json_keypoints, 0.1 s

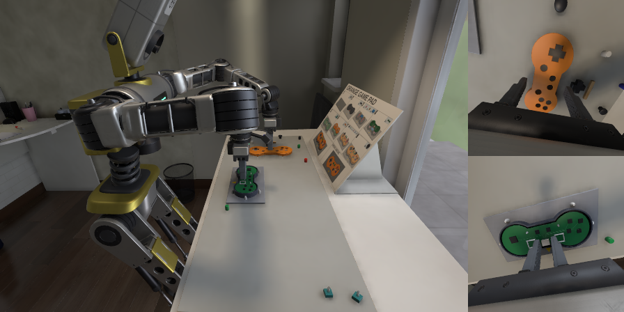R 342 11 52, 0 0 -100, -5 -100 0, 21. L 454 260 52, 0 0 -100, 8 100 0, 74. Base. Camera 370 -725 470, -7 90 -43, 100 4 -7
{"right": {"points": [341.6, 10.5, 172.4, 342.6, 30.9, 52.4, 340.4, -9.8, 52.4]}, "left": {"points": [453.9, 259.9, 172.4, 457.5, 306.9, 52.5, 450.4, 213.4, 52.3]}, "base": [0.0, 0.0, 0.000]}

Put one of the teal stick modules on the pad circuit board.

{"right": {"points": [344.1, 4.3, 187.4, 345.6, 24.6, 67.4, 342.3, -16.1, 67.4]}, "left": {"points": [453.8, 259.9, 172.7, 457.5, 306.9, 52.8, 450.4, 213.4, 52.6]}, "base": [-0.1, 0.0, 0.000]}
